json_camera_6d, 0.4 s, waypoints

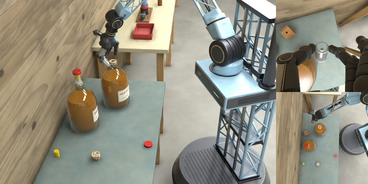R -204 -207 2100, -27 68 68, 44 -54 71, 31, tips 0 -28 175, 30 95 176, 0 26 177, -30 95 176. Camera 1254, -3 -82 -57
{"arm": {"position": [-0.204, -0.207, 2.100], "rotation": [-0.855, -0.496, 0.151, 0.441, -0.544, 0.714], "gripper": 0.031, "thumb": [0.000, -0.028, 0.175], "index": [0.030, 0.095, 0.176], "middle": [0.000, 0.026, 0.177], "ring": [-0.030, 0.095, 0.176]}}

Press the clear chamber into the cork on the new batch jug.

{"arm": {"position": [-0.180, -0.263, 2.015], "rotation": [-0.585, -0.810, -0.043, 0.618, -0.479, 0.623], "gripper": 0.016, "thumb": [0.000, -0.015, 0.171], "index": [0.030, 0.095, 0.176], "middle": [0.000, 0.007, 0.171], "ring": [-0.030, 0.095, 0.177]}}
